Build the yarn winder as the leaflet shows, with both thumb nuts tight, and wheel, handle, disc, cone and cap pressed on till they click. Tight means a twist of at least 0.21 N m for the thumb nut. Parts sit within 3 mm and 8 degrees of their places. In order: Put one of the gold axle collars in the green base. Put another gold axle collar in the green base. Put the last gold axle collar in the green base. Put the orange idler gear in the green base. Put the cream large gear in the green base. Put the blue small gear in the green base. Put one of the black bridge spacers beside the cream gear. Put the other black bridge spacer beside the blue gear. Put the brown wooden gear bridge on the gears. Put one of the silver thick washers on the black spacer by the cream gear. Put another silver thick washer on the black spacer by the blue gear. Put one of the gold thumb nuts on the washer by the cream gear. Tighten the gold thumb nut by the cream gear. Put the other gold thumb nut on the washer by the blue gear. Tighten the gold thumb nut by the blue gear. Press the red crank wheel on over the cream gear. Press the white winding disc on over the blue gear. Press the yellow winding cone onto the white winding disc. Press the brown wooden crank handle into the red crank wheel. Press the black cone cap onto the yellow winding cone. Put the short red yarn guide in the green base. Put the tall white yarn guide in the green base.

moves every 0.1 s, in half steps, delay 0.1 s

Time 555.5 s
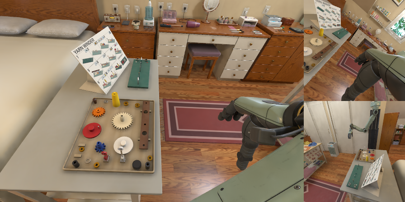C544 R558577301500600500507500600115t519487648i527625649m505626650r484626645e490555239

hold
E492499
E470495
E439491
E406486
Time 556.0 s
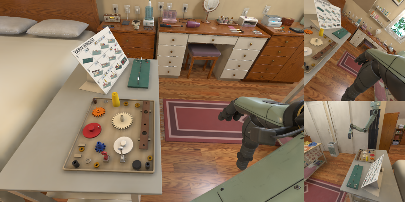C544 R558577302500600500507500600115t519487648i527625649m505626650r484626645e490555239

E379482
E362479
E357478
E363479
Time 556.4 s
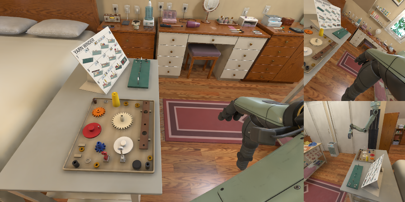C544 R558577302500600500507500600115t519487648i527625649m505626650r484626645e490555239

E380482
E408487
E442492
hold
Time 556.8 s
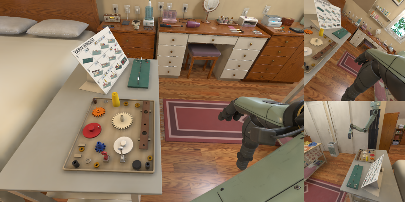C544 R558577302500600500507500600115t519487648i527625649m505626650r484626645e490555239

hold
hold
hold
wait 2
R484500504
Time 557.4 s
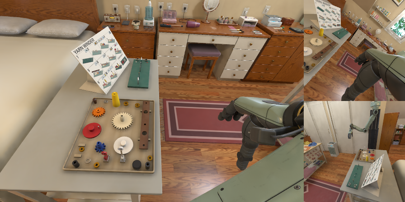C544 R558577302500600500507500600115t519487648i527625649m505626650r484626645e490555239

R464500508
R446498512500498500500
R432498516
R418500518500498500500
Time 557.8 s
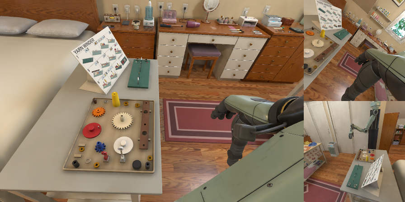C544 R551577303500600500507500600115t519487648i527625649m505626650r484626645e485557238

R410498520
R404498522500498502500
R402500522500496502500
R404500522
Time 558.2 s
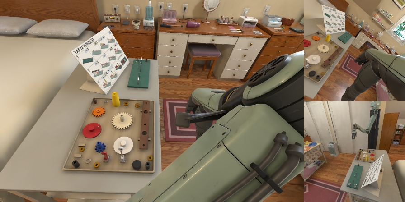C544 R532576308500600500506500600115t519487648i527625649m505626650r484626645e473562237

R404498522500498502500
R402498522500498502500
R402498524500496502500
R404498524
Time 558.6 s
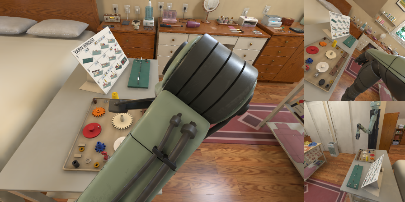C544 R510576313500600500504500600115t519487648i527625649m505626650r484626645e461566234

R404498522
R402500522500498500500
R402500522502496500500
R402498522502496502500
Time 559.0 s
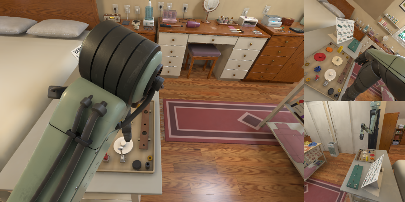C544 R488576318501600499502501600115t519487648i527625649m505626650r484626645e451568231

R404498522
R406498522500498502500
R410500520500496502500
R422498518
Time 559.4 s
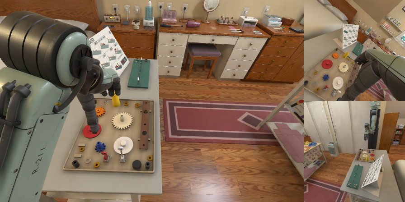C544 R467576323501600499501501600115t519487648i527625649m505626650r484626645e446568228

R434498516
R452498512
R468500508
R484500504
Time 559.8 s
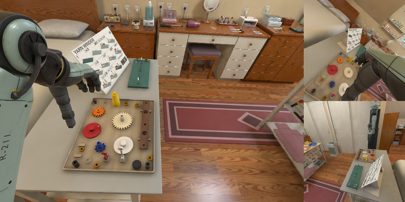C544 R452575326501600500499501600115t519487648i527625649m505626650r484626645e444568228

hold
hold
R500500500
hold
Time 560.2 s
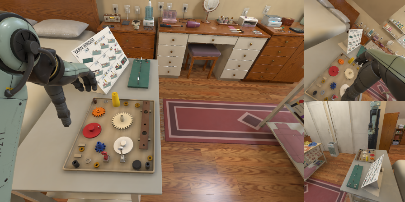C544 R450575327500600500499500600115t519487648i527625649m505626650r484626645e444568229

B500500498
B500500494
B500500488
B501500484
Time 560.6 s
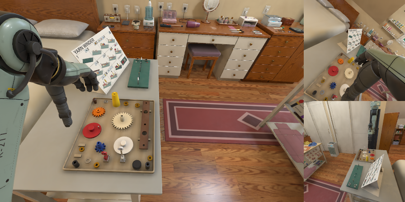C544 R451575327500600500500500600115t519487648i527625649m505626650r484626645e444568228

B501500480
B501500476
B501500471
B501500467
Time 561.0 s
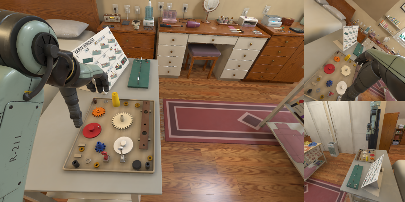C544 R460575326500600500507500600115t519487648i527625649m505626650r484626645e446568229

B501500463
R502498500 B501500460
B502500456
B502500453
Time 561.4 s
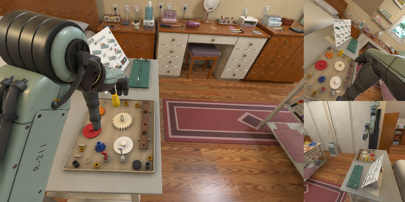C544 R475575323500600500519500598115t519487648i527625649m505626650r484626645e449568228

B502500449
B502500446
R501500498 B502500443
B502500441
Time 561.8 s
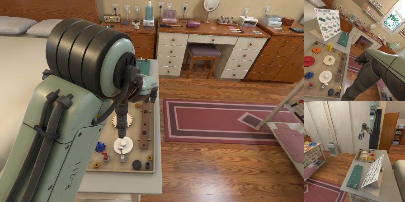C544 R495575317500600500534500594115t519487648i527625649m505626650r484626645e454568228

B502500439
B502500437
B502500435
B502500433
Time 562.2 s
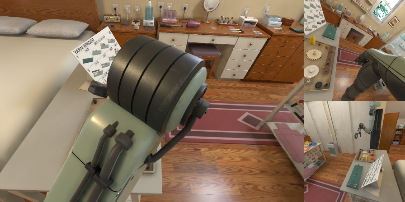C544 R517575305500600500552500586115t519487648i527625649m505626650r484626645e460568225

B502500432
B503500431
B503500431
B502500430
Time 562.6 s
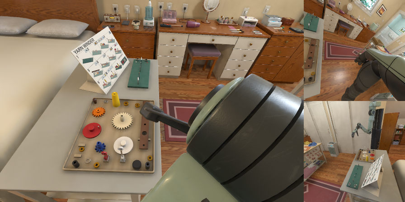C544 R539575287500600500569500573115t519487648i527625649m505626650r484626645e465568221

B502500430
B503500430
B503500431
B502500432
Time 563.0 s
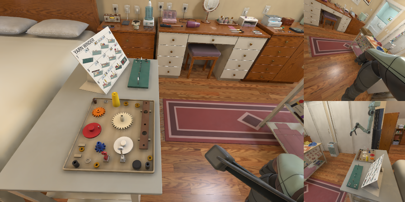C544 R556575265500600500583500556115t519487648i527625649m505626650r484626645e470568216

B502500433
B502500434
B502500435
B502500438
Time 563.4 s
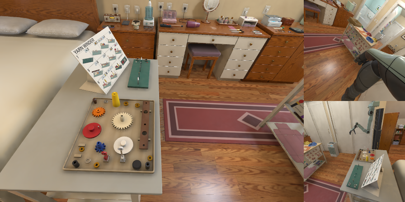C544 R567575240500600500593500538115t519487648i527625649m505626650r484626645e474568211

B503500441
B503500442
B502500445
B501500448
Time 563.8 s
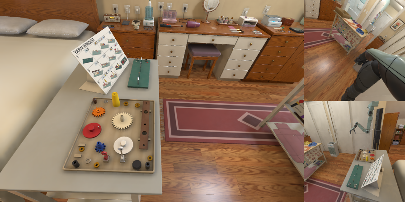C544 R574575217500600500598500520115t519487648i527625649m505626650r484626645e476568205

B502500451
B502500455
B501500458
B501500462
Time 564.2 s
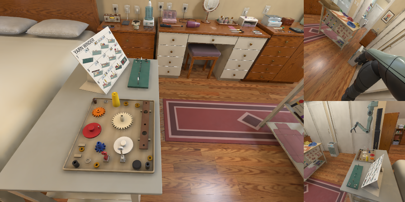C544 R575575198500600500600500506115t519487648i527625649m505626650r484626645e477568200

R500500502 B502500466
B501500470
B501500474
B501500478
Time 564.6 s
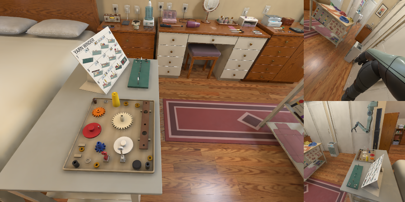C544 R575575185500600500600500495115t519487648i527625649m505626650r484626645e477568197

B501500482
R500500502 B500500487
B500500492
B500500496
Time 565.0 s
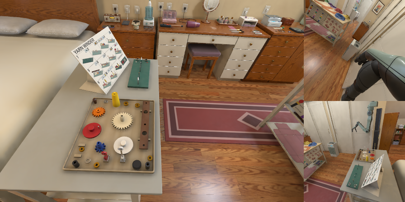C544 R574575179500600500600500491115t519487648i527625649m505626650r484626645e477568195

hold
hold
hold
E506500
E520499
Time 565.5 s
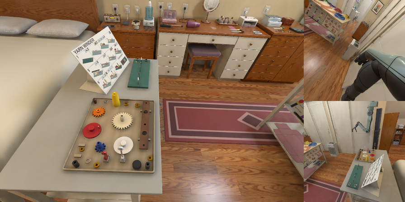C544 R574575178500600500600500490115t519487648i527625649m505626650r484626645e477568195

E539499
E561499
E584499
E605499
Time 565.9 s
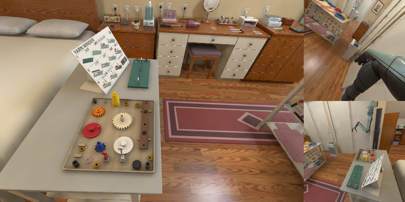C544 R574575178500600500600500490115t519487648i527625649m505626650r484626645e477568195

E624498
E641498
E656498
E667498
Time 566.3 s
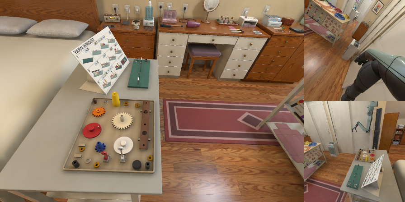C544 R574575178500600500600500490115t519487648i527625649m505626650r484626645e477568195

E675498
E680498
E682497
E680497
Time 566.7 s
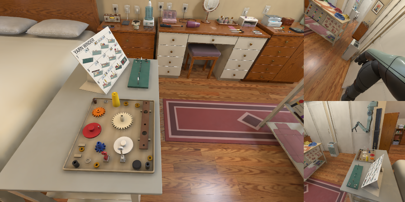C544 R574575178500600500600500490115t519487648i527625649m505626650r484626645e477568195

E675498
E666498
E654498
E640498
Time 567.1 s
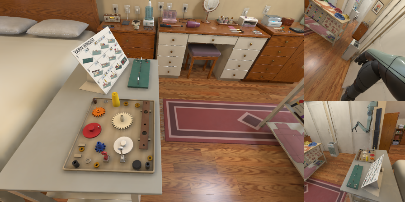C544 R574575178500600500600500490115t519487648i527625649m505626650r484626645e477568195

E622498
E603499
E582499
E559499
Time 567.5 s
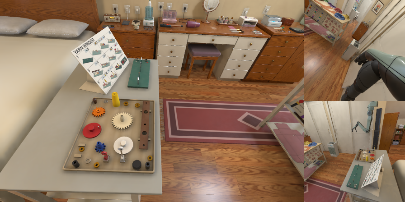C544 R574575178500600500600500490115t519487648i527625649m505626650r484626645e477568195

E535499
hold
hold
hold
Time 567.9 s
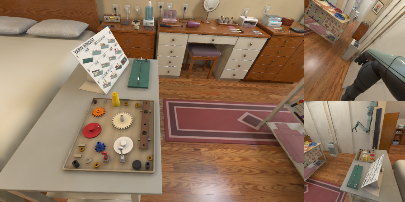C544 R574575178500600500600500490115t519487648i527625649m505626650r484626645e477568195

hold
hold
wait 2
B503500501
B509500504
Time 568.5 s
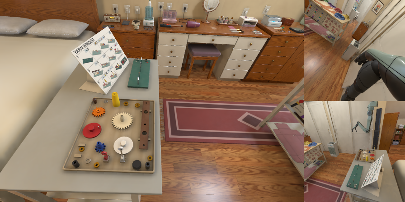C544 R574575178500600500600500490115t519487648i527625649m505626650r484626645e477568195

B517500508
B525500511
B532500514
B538501518
